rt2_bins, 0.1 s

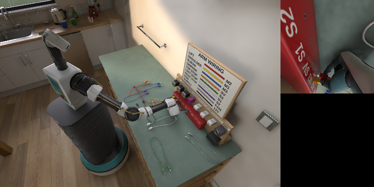R 531 -557 40, 89 45 -7, -9 3 -100, 2, tips 17 34 125, 17 57 126, 7 46 62, -10 43 55, -22 42 51. Base. Camera -278 -900 1039, 51 47 -72, 62 -78 -6

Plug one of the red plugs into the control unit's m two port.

0 129 127 128 128 128 128 255 128 128 128 128 128 128 128 128 128 128 128 128 128 128 128 128 128 128
